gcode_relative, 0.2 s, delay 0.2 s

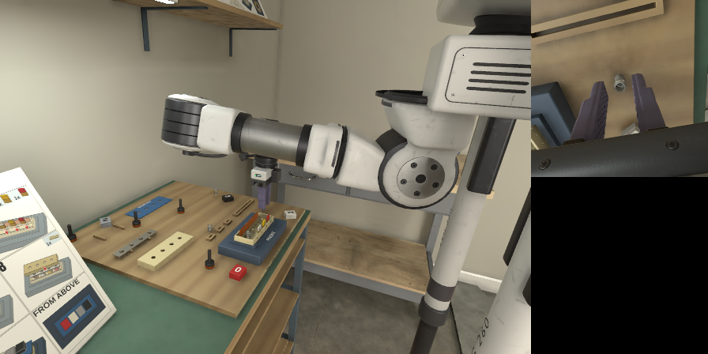R 594 -293 42, 0 1 -100, 1 -100 -1, 26. Base. Camera 275 495 450, 35 -87 -36, -92 -39 5

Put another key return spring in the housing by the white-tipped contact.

G91 G1 X0.0 Y-0.1 Z-0.3 A0.0 B0.0 C0.0 S8.8
